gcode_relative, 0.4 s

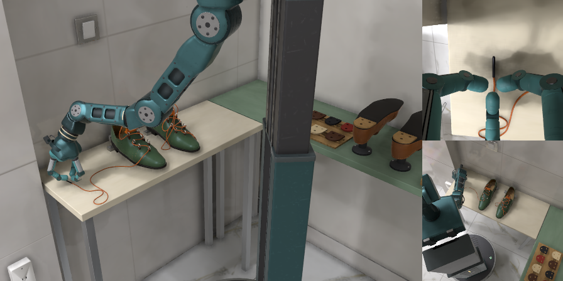R 556 -170 21, 0 0 -100, -93 -36 0, 14, tips 0 -15 137, 13 7 137, -13 8 137. Base. Camera 149 1215 934, -4 -87 -49, -100 5 -1

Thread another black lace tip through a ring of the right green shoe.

G91 G1 X-0.9 Y-0.6 Z-16.7 A0.0 B0.0 C0.0 S14.1
